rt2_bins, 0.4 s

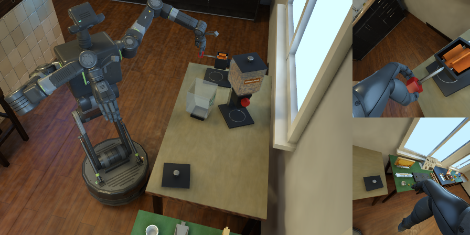R 426 -69 1298, 0 0 -100, 100 0 0, 96, tips 15 -12 123, 21 106 124, 4 106 125, -13 107 122, -28 104 102. L 16 747 1012, 17 -18 -97, 65 -72 25, 37, tips 15 -21 124, 24 -73 125, 6 -73 125, -10 -43 56, -22 -42 51. Base. Camera 1258 -317 2193, -54 38 -75, 56 83 2

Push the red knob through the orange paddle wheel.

0 128 128 128 128 128 128 0 128 128 128 128 128 128 128 128 128 128 128 128 128 128 128 134 134 128 128 128 128 195 128 128 128 128 128 128 128 128 128 128 128 128 128 128 128 128 128 128
